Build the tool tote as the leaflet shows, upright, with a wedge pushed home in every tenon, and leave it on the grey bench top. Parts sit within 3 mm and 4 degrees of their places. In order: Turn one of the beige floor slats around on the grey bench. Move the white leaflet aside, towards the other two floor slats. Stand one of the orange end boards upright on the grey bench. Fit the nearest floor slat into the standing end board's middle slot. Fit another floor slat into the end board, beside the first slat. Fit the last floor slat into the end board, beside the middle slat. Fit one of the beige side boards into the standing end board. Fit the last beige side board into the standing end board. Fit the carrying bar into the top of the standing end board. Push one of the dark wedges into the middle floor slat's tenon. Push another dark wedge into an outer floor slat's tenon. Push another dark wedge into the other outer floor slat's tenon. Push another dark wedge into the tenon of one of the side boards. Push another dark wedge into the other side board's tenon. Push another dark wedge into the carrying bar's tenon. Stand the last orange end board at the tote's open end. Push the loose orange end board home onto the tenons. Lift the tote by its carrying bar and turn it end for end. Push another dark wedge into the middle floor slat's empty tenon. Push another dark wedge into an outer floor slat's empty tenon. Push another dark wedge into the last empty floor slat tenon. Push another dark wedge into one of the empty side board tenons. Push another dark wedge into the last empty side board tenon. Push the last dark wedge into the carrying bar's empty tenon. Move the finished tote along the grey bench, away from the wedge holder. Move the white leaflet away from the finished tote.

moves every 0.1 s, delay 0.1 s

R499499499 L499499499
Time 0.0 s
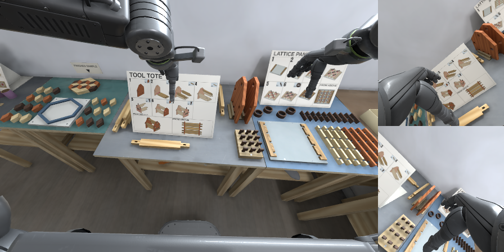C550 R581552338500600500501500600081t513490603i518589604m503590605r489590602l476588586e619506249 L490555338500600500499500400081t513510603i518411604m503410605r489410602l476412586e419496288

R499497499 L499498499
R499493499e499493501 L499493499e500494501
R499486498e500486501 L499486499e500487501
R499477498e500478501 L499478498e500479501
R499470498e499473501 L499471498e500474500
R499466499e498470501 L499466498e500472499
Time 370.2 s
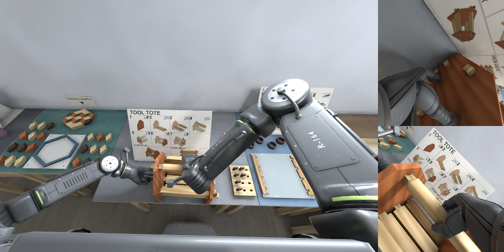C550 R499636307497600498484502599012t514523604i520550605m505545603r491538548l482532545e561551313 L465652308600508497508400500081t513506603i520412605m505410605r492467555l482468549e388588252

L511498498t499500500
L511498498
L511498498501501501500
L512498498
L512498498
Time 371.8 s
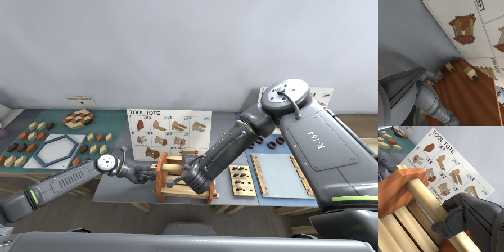C550 R499636307496600498484502599012t514523604i520550605m505545603r491538548l482532545e561551313 L461651308599510496510401500081t513511603i520412605m505410605r492467555l482468549e386586252

hold
L500500499
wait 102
L492495499
L483490501
L475483506
L470477512
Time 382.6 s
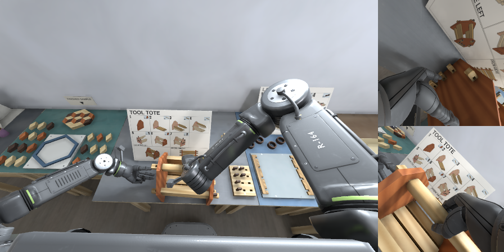C550 R499636307496600498484502599012t514523604i520550605m505545603r491538548l482532545e561551313 L456649309599510496510401500081t513510603i520412605m505410605r492467555l482468549e384583251

L469470521
L468465528
L469463532
L471464533
L476468528
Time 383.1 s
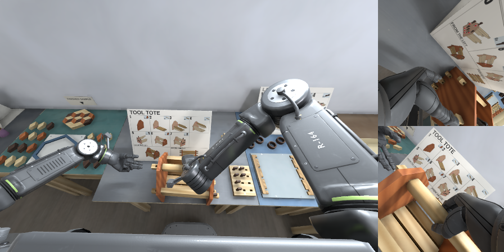C550 R499636307496600498484502599012t514523604i520550605m505545603r491538548l482532545e561551313 L445637318599510496510401500081t513510603i520412605m505410605r492467555l482468549e382578253

L482474522
L489483513
hold
hold
hold
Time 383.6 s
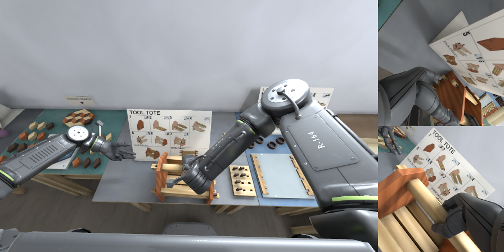C550 R499636307496600498484502599012t514523604i520550605m505545603r491538548l482532545e561551313 L438629326599510496510401500081t513510603i520412605m505410605r492467555l482468549e382576256

L501499499
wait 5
R500490495501499502500
R500481491501498502500
R499474483502493502500
R499473476502487502500
R498479471501482501500e500483500
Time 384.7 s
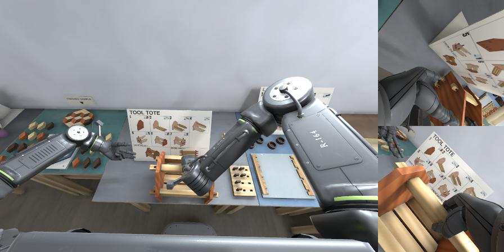C551 R499633305496600498482501598011t514524604i520550605m506546604r491538548l482532545e562549313 L438629326599510496510400500081t513510603i520412605m505410605r492467555l482468549e382576256

R498481471500480501500m499490494e500482499
R498486473500479500500 Le500500503
R499490476500479500500e507493499
R499492480500479500500e515499499
R500494483500479501500e522505498
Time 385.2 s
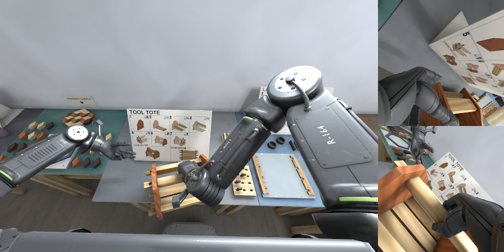C550 R498626294496600498456500590011t514525604i520550605m506546604r491538549l482532545e562543313 L438629326599510496510400500081t513510603i520412605m505410605r492467555l482468549e382575256

R500494485500479501500e522508496
R500494487500479501500e519499497
R500494489500479501500e514491497
R499494490500479500500e509485498
R499494491500479500500e507482498
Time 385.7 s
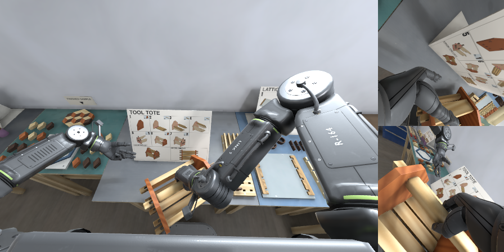C551 R497626289496600496432500573010t514525604i520550605m506546604r491538548l482532545e568545312 L438629326599510496510401500081t513510603i520412605m505410605r492467555l482468549e381575256

R500494492500479501500e506479498
R501495494500479501500e506478498
R501495495499479501500
R501496497499479500500
R501496498500479500500
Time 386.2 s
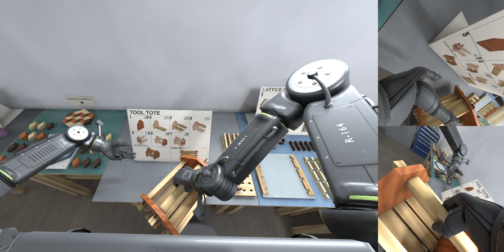C551 R497625286498600495413500550010t514525604i520550605m506546604r491538548l482532545e570539311 L438629326599510496510400500081t513510603i520412605m505410605r492467555l482468549e382575256

R500496499500479500500
R500496498500479501500
R500496498500479501500
R501496498500479501500e490476497
R502496499500479500500
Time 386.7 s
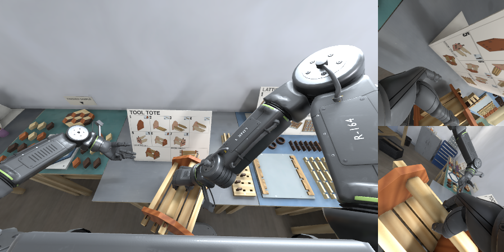C551 R496625286499600495402500519010t514525604i520550605m506546604r491538548l482532545e569531310 L438629326599510496510400500081t513510603i520412605m505410605r492467555l482468549e382575256

R501496499500479500500
R501496499500479500500
R501496498499479500500
R501496499500479500500
R501496498500479500500
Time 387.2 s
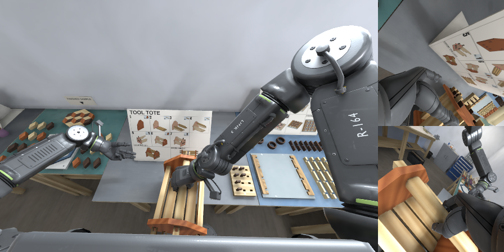C551 R496625286501600495401500490010t514525604i520550605m506546604r491538548l482532545e563524309 L438629326599510496510400500081t513510603i520412605m505410605r492467555l482468549e382575256

R501496498500479500500
R501496498499479500500
R501496498499479500500
R501496499500479500500
R501496498500479500500
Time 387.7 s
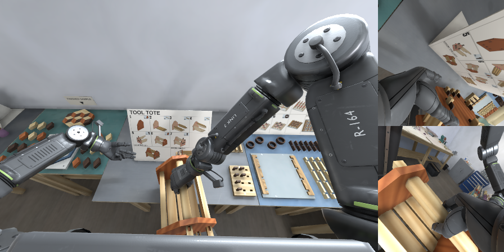C551 R496625286503600495408501461010t514525604i520550605m506546604r491538548l482532545e558521309 L438629326599510496510400500081t513510603i520412605m505410605r492467555l482468549e382575256

R501497498500479501500
R501497498500479500500
R501496498499479500500
R501496498499479500500e489503500
R500496499499479500500e492506501
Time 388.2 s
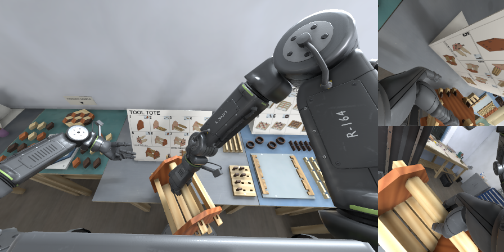C551 R496625285504600496424500435010t514525604i520550605m506546604r491538548l482532545e552520308 L438629326599510496510401500081t513510603i520412605m505410605r492467555l482468549e382575256

R501497499500479500500e494509502
R501497501500479500500
R501497502500479500500e497511503
R501498504500480500500
R501498505500479500500e500517505
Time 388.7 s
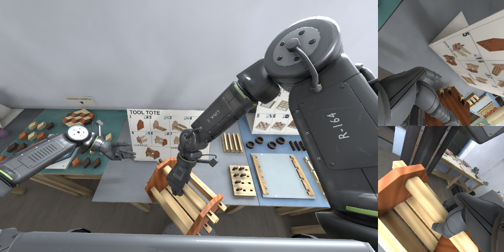C551 R496625286505600497446500416010t514525604i520550605m506546604r491538548l482532545e550524310 L438629326599510496510401500081t513510603i520412605m505410605r492467555l482468549e382575256

R501498507500479500500e500519505
R501499508500479500500e500521505
R501499509500480500500e498520504
R501499511500480500500e498521504
R500498513500479500500e498522504
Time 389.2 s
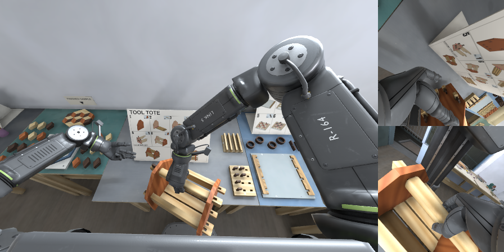C551 R496626289505600498470500405010t513525604i520550605m506546604r491538548l482532545e550530311 L438629326599510496510401500081t513510603i520412605m505410605r492467555l482468549e381575256

R501498516500479500500e497524504
R501498519500479500500e496524503
R501498522500479500500e494523502
R500498524501480500500e492520501
R500497523501481500500e492522500 Le501502500
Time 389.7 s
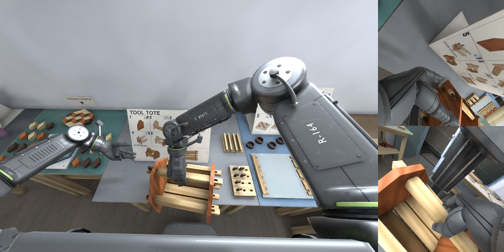C551 R496627296505600499500499400010t513525604i520550605m506546604r491538548l482532545e550540312 L438629326599510496510401500081t513511603i520412605m505410605r492467555l482468549e382575256

R500497520501484500500e494519501
R500497512
R501497505500495500500
hold
R501496499
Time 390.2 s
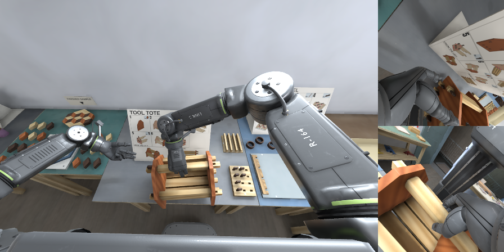C551 R496628304505600501519500402010t513525604i520549605m506546604r491538549l482532545e548547312 L438629326599510496510400500081t513511603i520412605m505410605r492467555l482468549e382576256

hold
hold
hold
hold
hold
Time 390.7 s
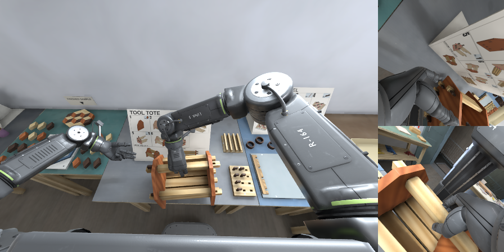C551 R496628304505600501520500402010t513525604i520550605m506546604r491538549l482532545e548547313 L438629326599510496510400500081t513511603i520412605m505410605r492467555l482468549e382576256

hold
hold
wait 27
R501500499501500501500
R501503500503501502500
R502506501504502503500
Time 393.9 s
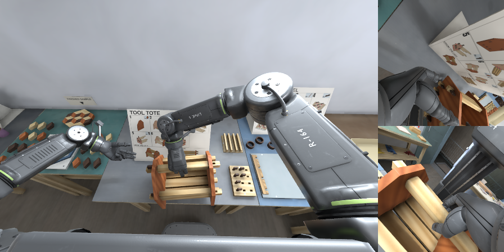C551 R496628304504600502520501402010t513525604i520550605m506546604r491538549l482532545e548547313 L438629326599510496510400500081t513511603i520412605m505410605r492467555l482468549e382576256

R502507502504503504500
R502507502503503504500
R502507501503503504500
R502508501504503504500
R502508501504502504500
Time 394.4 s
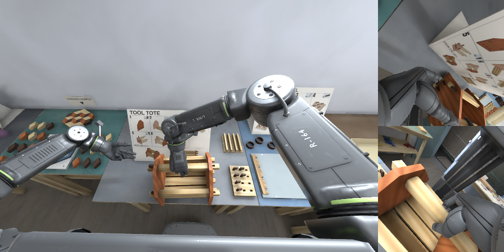C551 R496633306499600506516506401010t513525604i520549605m506546604r491538548l482532545e550548313 L438629326599510496510400500081t513511603i520412605m505410605r492467555l482468549e382576256

R502508500
R501508499
hold
R501501499
R501499499500501500500
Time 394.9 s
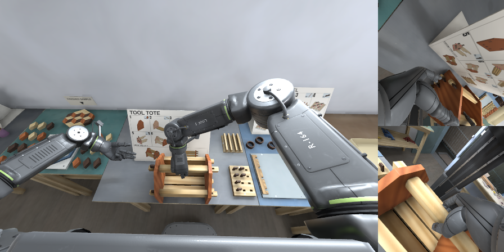C551 R496637306496599509514510401010t513525604i520550605m506546604r491538548l482532545e552551313 L438629326599510496510401500081t513511603i520412605m505410605r492467555l482468549e382576256

hold
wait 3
R501501499t501523491i498490496m499493496
Rt500508498i499496499m500497499
Rt500499500i500501500m500501500
R501501500500500499500t500499500
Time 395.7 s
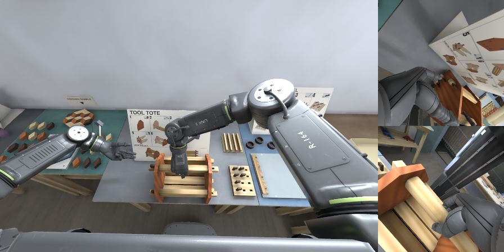C550 R496637307496599509513510401012t514524604i520550605m507546604r491538548l482532545e552551313 L438629326599510496510401500081t513511603i520412605m505410605r492467555l482468549e382576257

Rt500499500i500502500m500502500
Rt500499500i500502500m500502500
Rt500496500i500506500m500508500r500499501l500500501
Rt499490499i500511500m500516500r500499502l500500503
Rt499487500i500515501m499519501r500496505
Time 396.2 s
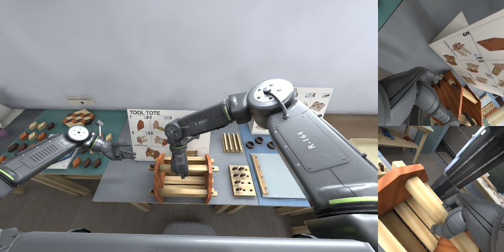C550 R496637307496599509514510401021t513520605i520555605m507552604r491537548l482532546e552551313 L438629326599510496510401500081t513511603i520412605m505410605r492467555l482468549e382576257

Rt499491500r500498506
Rt500496500r501496507l501501502
Rm499502500r500498507
Rr500498508
Rl500500501
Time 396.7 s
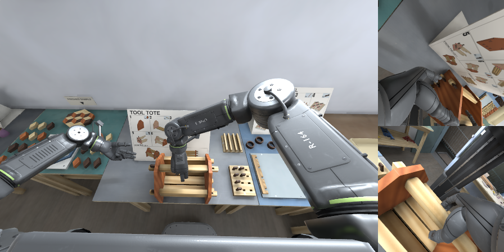C550 R496636307496599509514510401046t513510604i520568606m506569605r492532553l482533549e552551313 L438629326599510496510401500081t513511603i520412605m505410605r492467555l482468549e382576257

hold
Rr500501506
Rr500502506
hold
hold
Rr500503506
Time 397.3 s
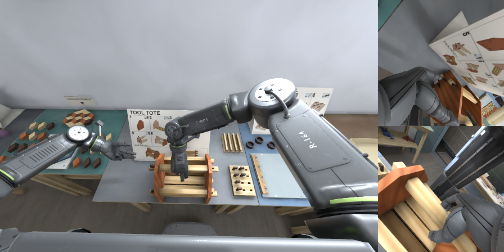C550 R496636307495599509513510401046t513509604i520568606m505569605r492532555l482533550e552551313 L438629326599510496510401500081t513511603i520412605m505410605r492467555l482468549e382576257

hold
hold
hold
Rr499502505
Rr499502504
hold
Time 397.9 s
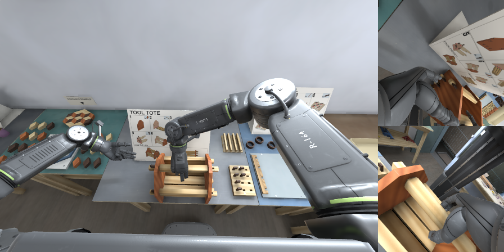C550 R496636307495599509513510401046t513509604i520568606m505569605r492534556l482533550e552550314 L438629326599510496510401500081t513511603i520412605m505410605r492467555l482468549e382576257

hold
hold
hold
hold
Rr499500504
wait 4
Rr500500503
hold
Rr501500503
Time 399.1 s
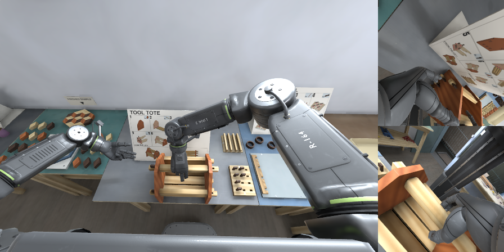C550 R496636307495599509513510401046t513509604i520568606m505569605r491534555l482533550e552551314 L438629326599510496510401500081t513511603i520412605m505410605r492467555l482468549e382576257

hold
hold
hold
Rr500500504
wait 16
Rr499500504
hold
hold
Rr500500504
hold
hold
hold
hold
hold
hold
Rr501501504
hold
hold
hold
hold
hold
hold
hold
Rr499501504
hold
hold
hold
hold
hold
hold
hold
hold
Rr499500503
hold
hold
hold
hold
hold
hold
hold
Rr501501504
hold
hold
hold
hold
hold
hold
hold
hold
hold
hold
hold
hold
Rr499500504
hold
Li498498499m499509501
Li496498499m499533492
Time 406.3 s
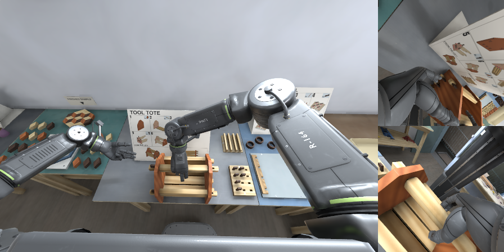C550 R496636307496599509513510401046t513509604i520568606m505569605r491533555l482533550e552551314 L438629326599510496510401500081t513511603i520412605m505410605r492467555l482468549e382576257

Li494499499m499549473
Li495498499m501541460
Lm501520466
Lm501505482
Rr501501504 Lm500501494
